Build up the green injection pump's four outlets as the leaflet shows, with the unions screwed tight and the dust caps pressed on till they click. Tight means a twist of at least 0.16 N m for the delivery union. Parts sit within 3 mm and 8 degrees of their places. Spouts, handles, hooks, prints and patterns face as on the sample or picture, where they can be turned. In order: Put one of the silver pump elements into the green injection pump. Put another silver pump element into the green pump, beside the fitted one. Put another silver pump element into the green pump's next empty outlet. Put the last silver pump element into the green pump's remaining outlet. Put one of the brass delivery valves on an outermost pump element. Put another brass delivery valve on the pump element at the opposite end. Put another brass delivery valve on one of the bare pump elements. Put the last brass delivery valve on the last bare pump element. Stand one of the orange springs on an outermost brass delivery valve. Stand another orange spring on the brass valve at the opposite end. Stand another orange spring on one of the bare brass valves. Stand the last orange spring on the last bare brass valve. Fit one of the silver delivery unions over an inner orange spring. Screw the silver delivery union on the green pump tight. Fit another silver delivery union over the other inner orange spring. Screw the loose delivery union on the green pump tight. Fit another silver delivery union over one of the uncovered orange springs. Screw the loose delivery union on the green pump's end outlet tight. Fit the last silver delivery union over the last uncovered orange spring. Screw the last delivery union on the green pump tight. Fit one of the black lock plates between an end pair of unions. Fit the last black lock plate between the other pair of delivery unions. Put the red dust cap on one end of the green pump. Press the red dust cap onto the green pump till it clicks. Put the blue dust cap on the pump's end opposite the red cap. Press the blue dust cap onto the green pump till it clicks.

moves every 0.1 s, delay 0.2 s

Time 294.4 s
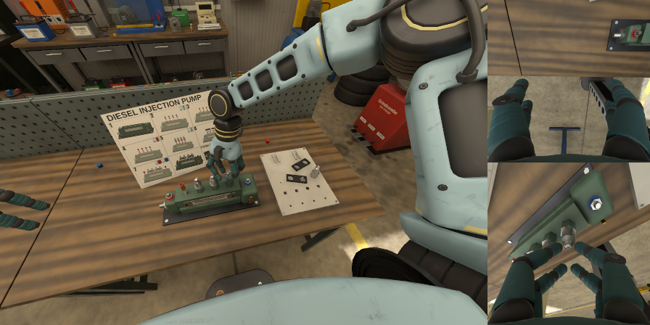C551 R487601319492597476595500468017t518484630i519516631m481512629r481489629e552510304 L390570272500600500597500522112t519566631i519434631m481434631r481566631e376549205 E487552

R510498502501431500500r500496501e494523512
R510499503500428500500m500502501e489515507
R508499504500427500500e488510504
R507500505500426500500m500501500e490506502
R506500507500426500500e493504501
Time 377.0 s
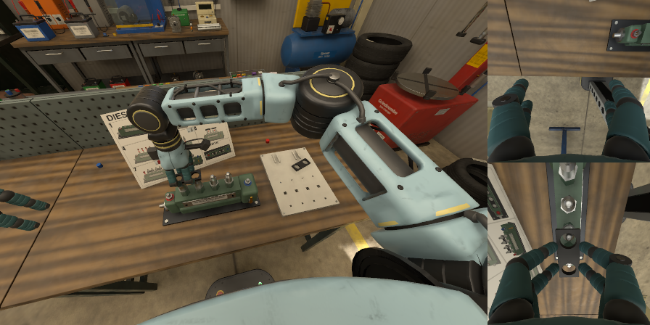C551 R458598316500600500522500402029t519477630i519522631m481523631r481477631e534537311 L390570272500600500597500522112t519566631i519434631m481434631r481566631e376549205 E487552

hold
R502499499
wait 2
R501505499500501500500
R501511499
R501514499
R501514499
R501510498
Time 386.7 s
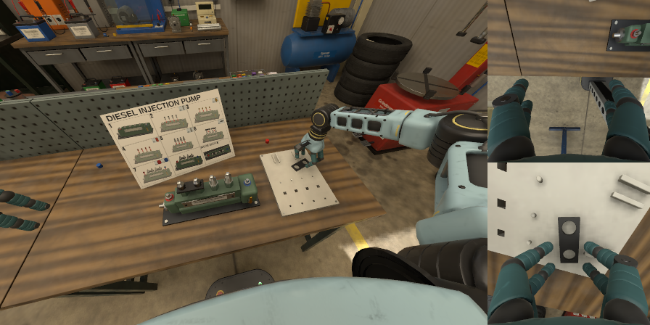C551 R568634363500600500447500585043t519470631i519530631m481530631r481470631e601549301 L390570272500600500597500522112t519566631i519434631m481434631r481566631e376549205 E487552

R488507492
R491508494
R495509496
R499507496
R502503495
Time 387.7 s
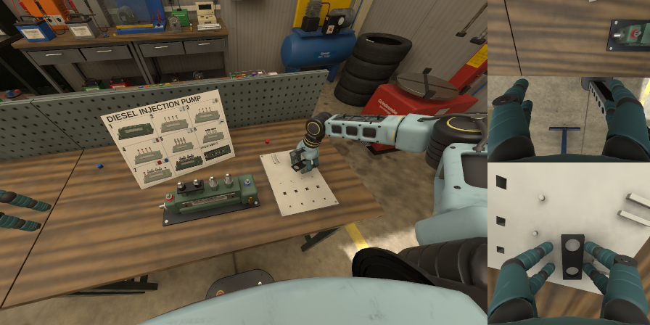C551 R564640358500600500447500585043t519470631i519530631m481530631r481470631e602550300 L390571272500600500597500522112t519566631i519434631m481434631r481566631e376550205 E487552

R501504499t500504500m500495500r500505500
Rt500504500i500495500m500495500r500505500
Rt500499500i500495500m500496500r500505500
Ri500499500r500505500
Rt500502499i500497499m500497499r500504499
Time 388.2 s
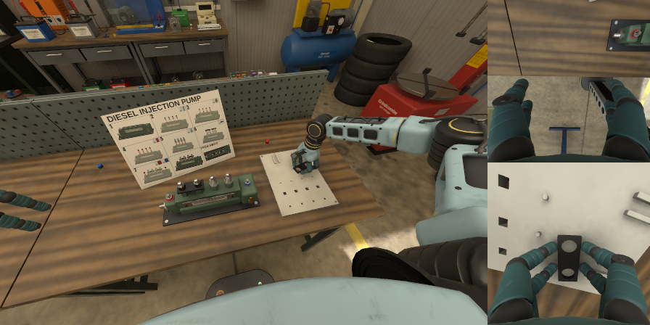C551 R565641357500600500448500585032t519477631i519525631m481524631r481475631e602550301 L390571272500600500597500522112t519566631i519434631m481434631r481566631e376550205 E487552

Rt500506499i500493498m500493498r500509498
Rt500507498i500490497m500491497r500511497
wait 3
R500500499
R500492499
R500481498
R497466497
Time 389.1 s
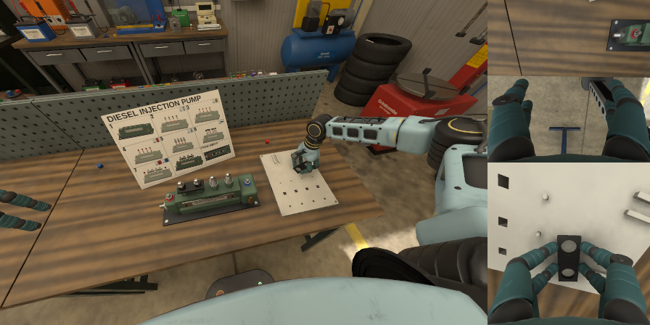C551 R565641357500600500448500585029t519478630i519523631m481522631r481476631e602550300 L390571272500600500597500522112t519566631i519434631m481434631r481566631e376550205 E487552

R492455495
R483450492500502500500e504483495
R474450488500503500500e500481498
R464453484500504500500e495480502
R457458481500505500500
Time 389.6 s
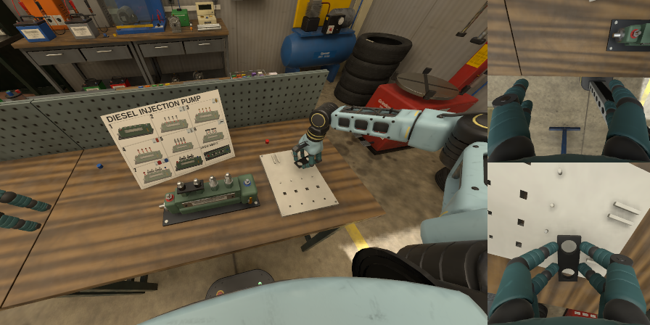C551 R561625356500600500448500586029t519478630i519523631m481522631r481476631e605544298 L390571272500600500597500522112t519566631i519434631m481434631r481566631e376550205 E487552

R451464478499506500500
R447469476499506500500
R443475475499506500500
R441479474500507500500
R439481473500507501500e467485519
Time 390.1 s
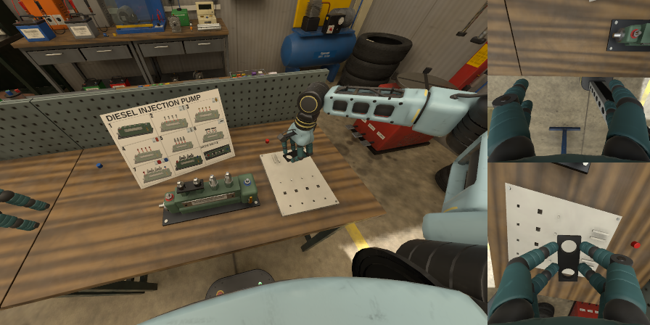C551 R542609348500600500455500589029t519478630i519523631m481522631r481476631e599537301 L390570272500600500597500522112t519566631i519434631m481434631r481566631e376549205 E487552

R439482472500507501500e462484519
R438483472500507501500e459484518
R439483472500507501500e455486517
R440484473500507501500e453488515
R441485474499507501500e453489512
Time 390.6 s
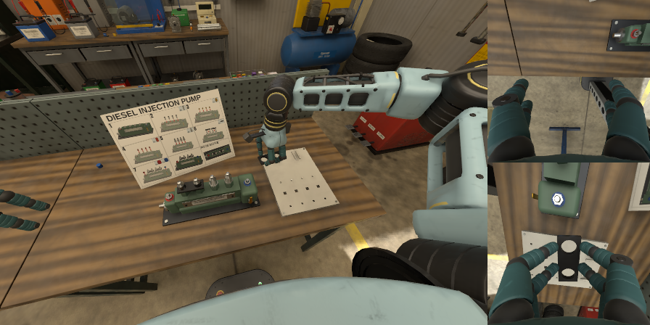C551 R517601337501600501464500593029t519478630i519523631m481522631r481476631e584531309 L390570272500600500597500522112t519566631i519434631m481434631r481566631e376549205 E487552

R444487475499506501500e452491510
R447488476500506501500e453492507
R451491477500505501500e457493504
R457494480500505501500
R466499484500504501500
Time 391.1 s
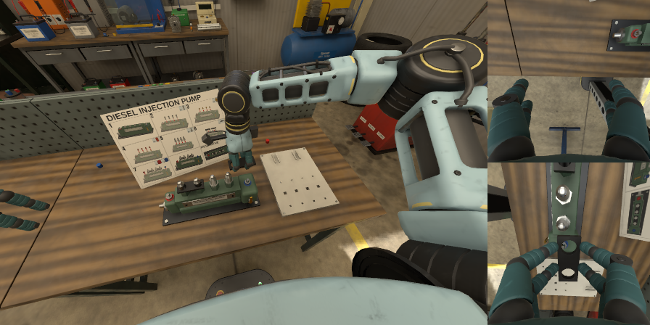C551 R493595326501600500474500596029t519478630i519523631m481522631r481476631e565527312 L390570272500600500597500522112t519566631i519434631m481434631r481566631e376549205 E487552

R475503488500503501500
R485509492
R493511496
R499509498
hold
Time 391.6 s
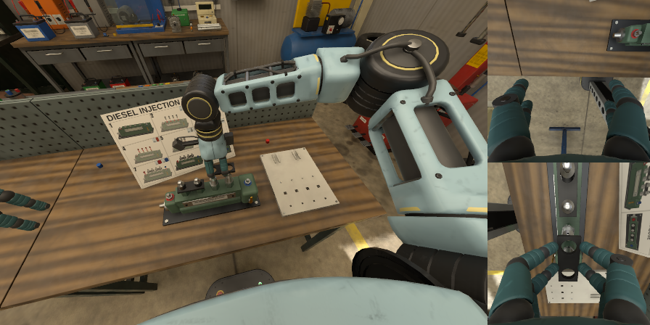C551 R480596321500600500478500598029t519478630i519523631m481522631r481476631e555527313 L390570272500600500597500522112t519566631i519434631m481434631r481566631e376549205 E487552

hold
hold
hold
hold
hold
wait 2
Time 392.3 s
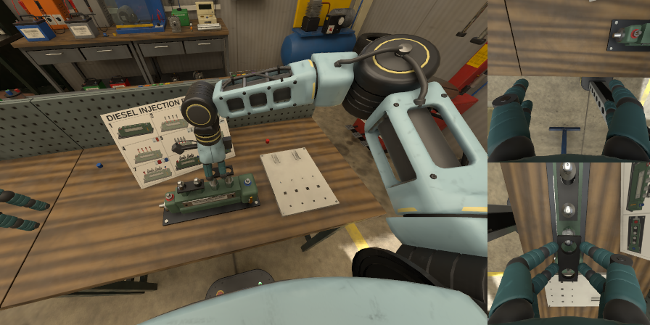C551 R480598321500600500478500598029t519478630i519523631m481522631r481476631e555528313 L390570272500600500597500522112t519566631i519434631m481434631r481566631e376549205 E487552

hold
R502500499
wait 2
R501504499500499500500
R499509499500497500500
R499513499
R500513499
R501510500
R501506500
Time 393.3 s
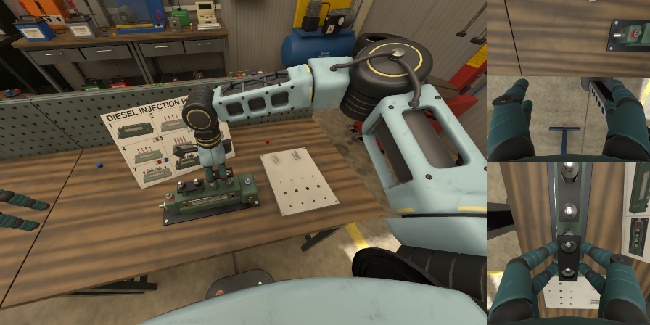C551 R480602321500600500476500597029t519478630i519523631m481522631r481476631e554530314 L390570272500600500597500522112t519566631i519434631m481434631r481566631e376549205 E487552

R502503500
R503502499
R502501498
R501501497
R500501498
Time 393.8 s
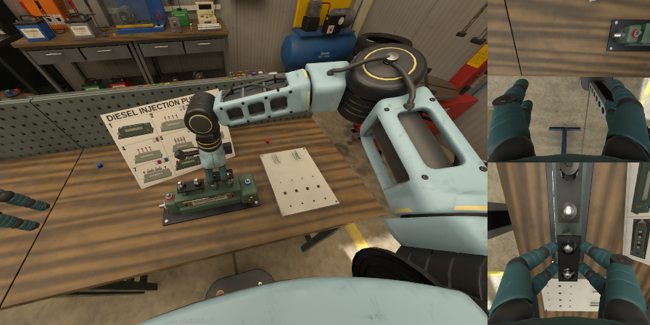C551 R480604321500600500476500597029t519478630i519523631m481522631r481476631e554531314 L390570272500600500597500522112t519566631i519434631m481434631r481566631e376549205 E487552

R499501499
R500501500
R501501501
R502501500
R503501500
R502501499
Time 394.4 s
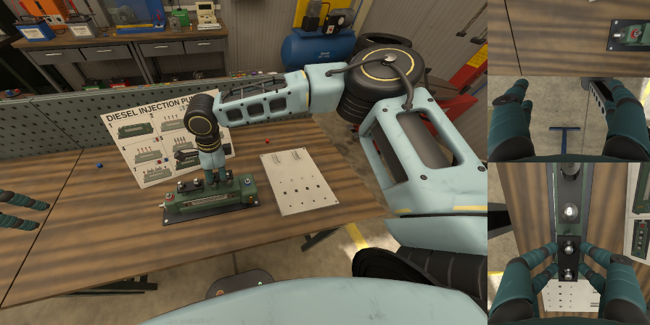C551 R479604321500600500476500597029t519478630i519523631m481522631r481476631e554531314 L390570272500600500597500522112t519566631i519434631m481434631r481566631e376549205 E487552

R501502498
hold
R501502499
hold
hold
hold
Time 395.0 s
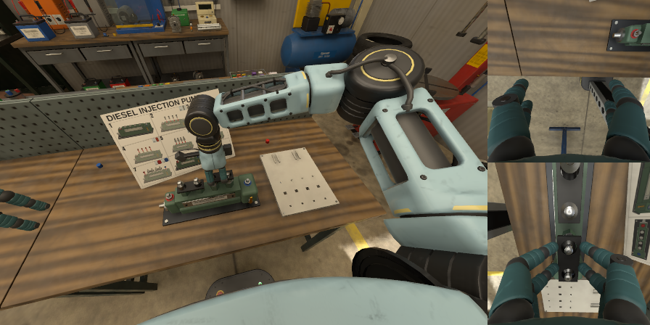C551 R480605321500600500476500597029t519478630i519523631m481522631r481477631e554531314 L390570272500600500597500522112t519566631i519434631m481434631r481566631e376549205 E487552

R501508499
R501514499
R501518499e496505501
R501517499
R501512500
Rt500504500i500495499m500495499r500507498
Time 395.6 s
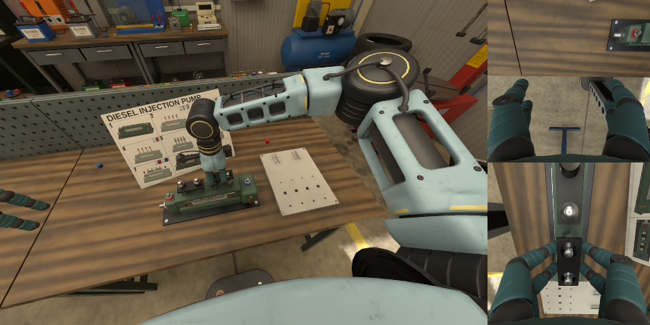C551 R480609321500600500476500597024t519479630i519519630m481518630r481479630e553533315 L390570272500600500597500522112t519566631i519434631m481434631r481566631e376549206 E487552

Ri500495499
R502500499t500503500
Ri500495499m500498500r500505499
Rt500501500i500497499m500500501r500504499
R502499500i500498500m500501500r500501500
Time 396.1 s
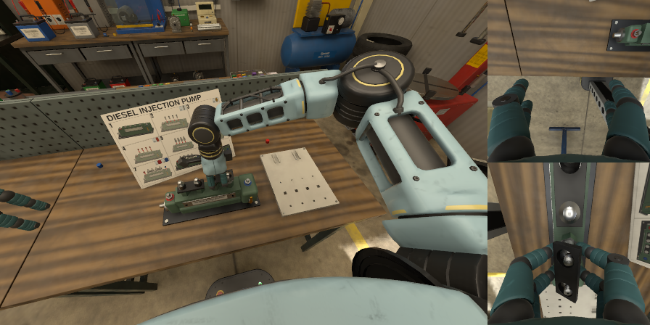C551 R480611321500600500476500597018t519483630i519517629m481512628r481483629e553533315 L390570272500600500597500522112t519566631i519434631m481434631r481566631e376549206 E487552

R502498500500502500500t500499500i500499500m500501500r500499500
R502497500t500498500i500502500m500502500r500498500
R501496499500502500500
R501496499
R501496499i500499500
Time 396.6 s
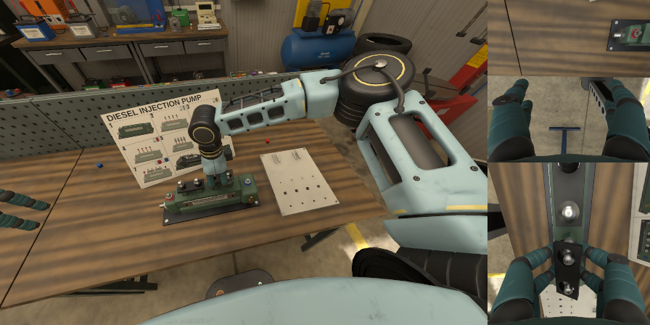C551 R480610321500600500477500597021t519481630i519518629m481513628r481481630e553533315 L390570272500600500597500522112t519566631i519434631m481434631r481566631e376549205 E487552

R501497499
R501497499
hold
hold
hold
